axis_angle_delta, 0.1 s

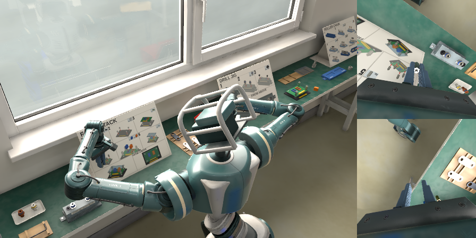R 301 -319 129, 1 0 -100, 72 70 0, 28. L 471 298 156, 1 1 -100, -28 96 1, 12. Base. Camera -588 643 1229, 64 -47 -61, -59 -81 0

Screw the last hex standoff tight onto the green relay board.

right position: 0.0 0.0 0.0
left position: -1.6 -3.2 1.2; rotation: -0.05 0.03 1.00 9.5; gripper: 0.0
base: 0.0 0.0 0.0
